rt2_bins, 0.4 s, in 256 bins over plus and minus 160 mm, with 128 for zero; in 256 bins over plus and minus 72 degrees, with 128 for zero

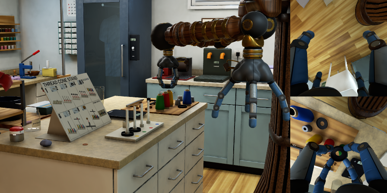R 557 -368 1025, 0 -1 -100, 58 82 -1, 52, tips 0 -35 178, 36 0 178, 0 36 178, -35 0 178. L 150 746 1099, 0 0 -100, 0 -100 0, 195, tips 0 110 179, 110 0 179, 0 -110 179, -110 0 179. Base. Camera 248 2052 1376, 18 -97 -17, -98 -18 0

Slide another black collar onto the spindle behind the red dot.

0 142 219 133 128 128 123 207 128 128 128 128 128 128 128 128 128 128 128 128 128 128 128 128 128 128 0 128 128 128 128 128 128 128 128 128 128 128 128 128 128 128
